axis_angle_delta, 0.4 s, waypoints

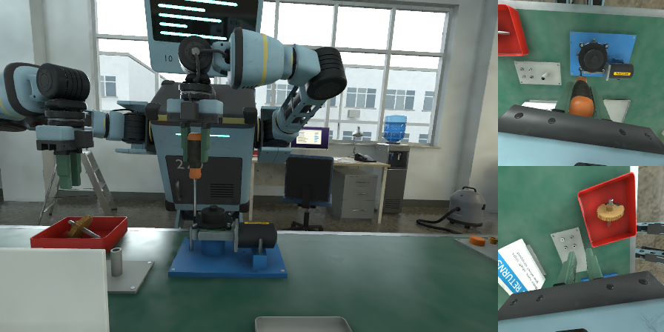R 435 -252 187, 1 0 -100, -100 2 -1, 19. L 434 19 252, 0 1 -100, 19 98 1, 29. Base. Camera 995 108 318, -99 5 -15, 5 100 4

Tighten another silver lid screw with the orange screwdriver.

right position: 0.0 0.0 0.0
left position: 0.5 -0.4 0.0; rotation: 0.00 -0.01 1.00 53.8; gripper: 0.0
base: 0.0 0.0 0.0
